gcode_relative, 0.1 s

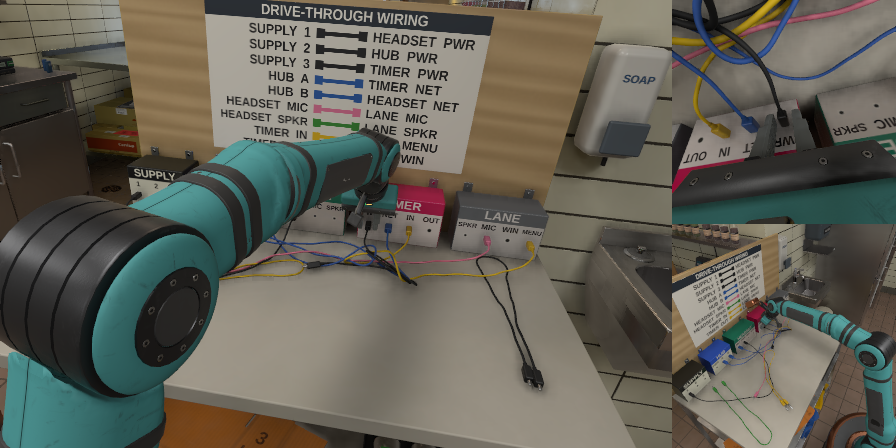R 814 -429 54, 48 -14 -87, 27 96 0, 23. Base. Camera -28 -227 490, 88 -14 -46, -12 -99 6

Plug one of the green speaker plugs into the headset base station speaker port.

G91 G1 X-1.6 Y0.0 Z5.0
